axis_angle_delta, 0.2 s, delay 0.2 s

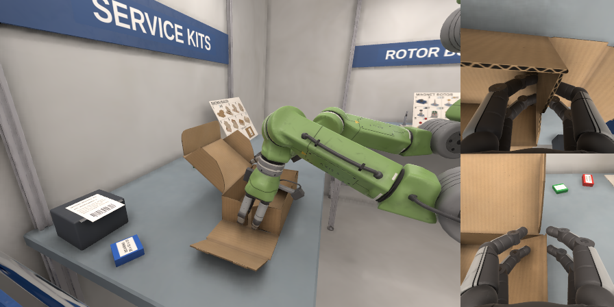R 586 -101 951, 81 2 -58, 2 -100 0, 29, tips 18 -23 147, 18 22 147, -18 24 147, -18 -20 146. L 542 121 878, 27 3 -96, -3 100 2, 0, tips 16 8 143, 18 -5 141, -18 -4 141, -18 10 144. Base. Camera 400 555 1207, 39 -87 -31, -92 -40 -2

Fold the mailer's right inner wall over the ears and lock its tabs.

right position: -0.7 0.0 -1.5; rotation: -0.01 0.47 -0.88 3.9; thumb: 0.0 0.0 0.0; index: 0.0 0.1 0.0; middle: 0.0 -0.3 0.0; ring: 0.0 0.4 -0.1
left position: -0.1 -0.1 -0.4; rotation: 0.06 1.00 0.03 0.2; thumb: 0.0 -1.3 -0.7; index: 0.0 0.8 -0.3; middle: 0.0 1.0 -0.5; ring: 0.0 -1.1 -0.4
base: 0.0 0.0 0.0
